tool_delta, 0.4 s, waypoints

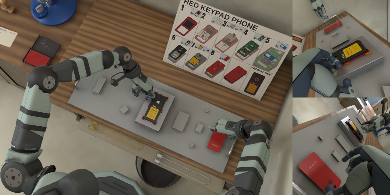R 266 1314 293, 0 100 0, -91 0 42, 39, tips 13 4 96, 13 74 97, 5 37 62, -8 34 56. L -26 1325 437, -12 93 -36, -96 -1 29, 15, tips 14 -19 91, 15 -57 91, 6 -37 62, -8 -34 56. Base. Camera 2201, -1 95 31, 100 1 0

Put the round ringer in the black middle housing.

R500500500500500500499t500500500i500500500m500500499r500500500 L445580486509497477496t500498499i500504499m500500500r500500499 B500500500
